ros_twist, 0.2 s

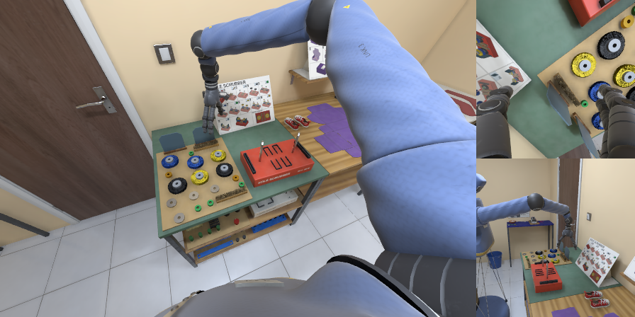R 901 -53 937, -2 2 -100, -87 50 3, 152, tips 0 -92 177, 15 90 178, -15 90 178. Head -12 47. Camera 136 -20 1451, 66 -14 -73, -21 -98 0

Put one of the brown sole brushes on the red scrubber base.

twist: {linear: {x: -0.014, y: 0.048, z: -0.034}, angular: {x: -0.01, y: 0.02, z: -0.63}}
gripper: {position: 0.152}
thumb: {thumb_x: 0.000, thumb_y: 0.000, thumb_z: 0.000}
index: {index_x: 0.000, index_y: 0.000, index_z: 0.000}
middle: {middle_x: 0.000, middle_y: 0.000, middle_z: 0.000}
head: {pan: 0.00, tilt: 0.00}
